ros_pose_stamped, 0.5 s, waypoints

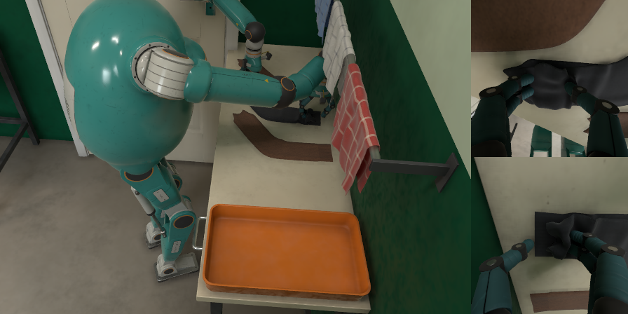R 589 -109 800, 0 1 -100, -92 40 0, 53, tips 0 -34 145, 12 39 146, -12 34 146. L 431 117 802, 1 -1 -100, 11 -99 1, 48, tips 0 33 145, 12 -32 146, -12 -33 146. Base. Camera -163 -1037 1760, 30 62 -72, 92 -39 4
right_pose: {position: {x: 0.5892, y: -0.1093, z: 0.8004}, orientation: {x: -0.546, y: 0.837, z: 0.004, w: 0.003}}
right_gripper: {position: 0.0533}
right_thumb: {thumb_x: 0.0000, thumb_y: -0.0336, thumb_z: 0.1454}
right_index: {index_x: 0.0115, index_y: 0.0391, index_z: 0.1462}
right_middle: {middle_x: -0.0115, middle_y: 0.0345, middle_z: 0.1464}
left_pose: {position: {x: 0.4315, y: 0.1172, z: 0.8019}, orientation: {x: 0.999, y: 0.053, z: 0.002, w: 0.006}}
left_gripper: {position: 0.0483}
left_thumb: {thumb_x: 0.0000, thumb_y: 0.0328, thumb_z: 0.1454}
left_index: {index_x: 0.0115, index_y: -0.0322, index_z: 0.1465}
left_middle: {middle_x: -0.0115, middle_y: -0.0330, middle_z: 0.1464}
base: {forward: 0.0000, left: 0.0000, turn_left: 0.000}

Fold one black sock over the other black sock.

right_pose: {position: {x: 0.5949, y: -0.1114, z: 0.7999}, orientation: {x: -0.547, y: 0.837, z: 0.004, w: 0.003}}
right_gripper: {position: 0.0480}
right_thumb: {thumb_x: 0.0000, thumb_y: -0.0338, thumb_z: 0.1453}
right_index: {index_x: 0.0115, index_y: 0.0328, index_z: 0.1470}
right_middle: {middle_x: -0.0115, middle_y: 0.0307, middle_z: 0.1463}
left_pose: {position: {x: 0.4311, y: 0.1240, z: 0.8013}, orientation: {x: 0.999, y: 0.053, z: 0.002, w: 0.006}}
left_gripper: {position: 0.0485}
left_thumb: {thumb_x: 0.0000, thumb_y: 0.0335, thumb_z: 0.1459}
left_index: {index_x: 0.0115, index_y: -0.0324, index_z: 0.1463}
left_middle: {middle_x: -0.0115, middle_y: -0.0325, middle_z: 0.1469}
base: {forward: -0.0001, left: -0.0002, turn_left: 0.000}
